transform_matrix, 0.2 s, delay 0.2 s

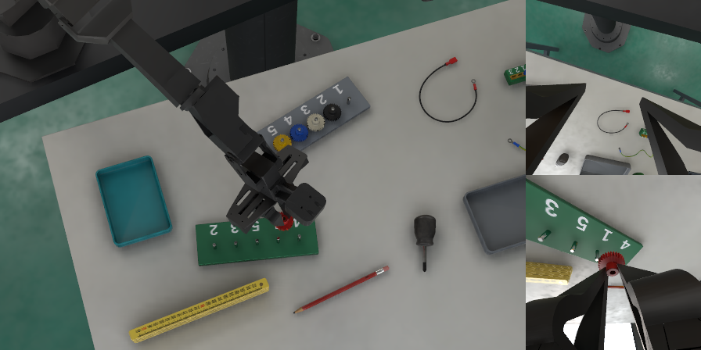R 585 -223 75, 33 16 -93, -43 90 0, 13. L 313 111 172, -5 1 -100, 5 100 1, 66. Camera 951 -413 1416, -31 13 -94, 42 91 -1
right matrix: -0.840 -0.430 0.332 0.585 -0.399 0.903 0.161 -0.223 -0.369 0.002 -0.930 0.075; gripper: 0.013
left matrix: -0.997 0.050 -0.054 0.313 0.049 0.999 0.013 0.111 0.055 0.010 -0.998 0.172; gripper: 0.066

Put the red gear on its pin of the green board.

right matrix: -0.853 -0.396 0.341 0.599 -0.368 0.918 0.145 -0.240 -0.370 -0.002 -0.929 0.064; gripper: 0.003
left matrix: -0.997 0.051 -0.054 0.313 0.051 0.999 0.012 0.111 0.055 0.010 -0.998 0.172
